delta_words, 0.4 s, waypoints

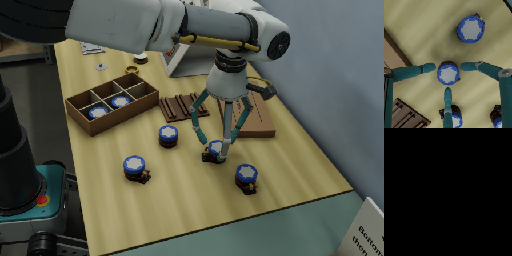R 94 585 622, 0 100 0, -83 0 -55, 54, tips 0 -33 199, 29 17 199, -29 17 199. Base. Camera 624, 4 66 75, 100 -6 0

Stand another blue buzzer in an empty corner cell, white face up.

R down 1 tipaway 0 close 6t500505500i496498500m505498500 B500500500
